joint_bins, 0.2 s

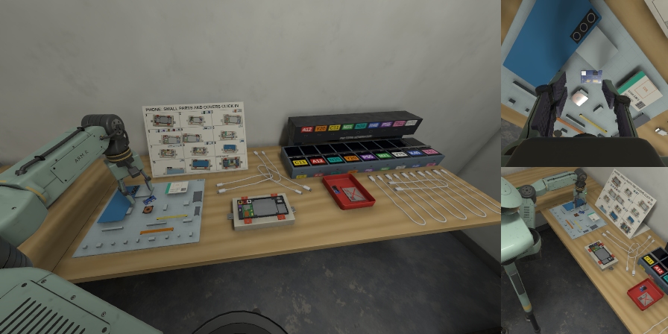R joints -72 105 91 77 -105 -93 -48, 729 317 63, 0 0 -100, 67 -74 0, 56. Torso joints 596. Base. Camera 241 -12 518, 78 -11 -62, -14 -99 0

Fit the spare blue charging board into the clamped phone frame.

128 124 130 129 132 131 128 120 128 128 128 128
